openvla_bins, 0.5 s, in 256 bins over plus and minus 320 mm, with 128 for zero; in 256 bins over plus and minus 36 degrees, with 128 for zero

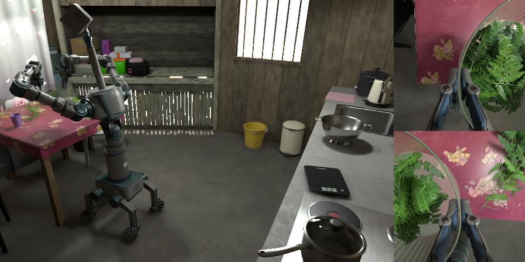R -1044 -352 2268, -27 87 42, 40 -30 86, 5. L -1141 -266 2075, -21 80 57, 45 -44 78, 4. Base. Camera 928, 0 -91 -41

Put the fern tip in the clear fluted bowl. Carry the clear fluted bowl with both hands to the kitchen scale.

128 128 128 128 128 128 0 128 128 128 128 128 128 0 120 148 160
